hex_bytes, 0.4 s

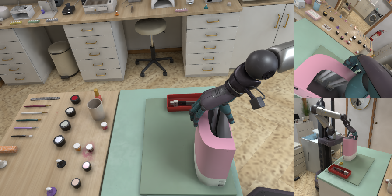R 151 586 469, 3 100 -1, -100 3 7, 96, tips 15 -16 121, 21 96 125, 4 96 125, -12 95 122, -28 88 109. Camera 1644, -7 70 71, 100 10 0

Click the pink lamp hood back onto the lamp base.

7F97F37568008007FF0008037BB7D68018D77BA7FE8D77CC8028E37CC7FE916773
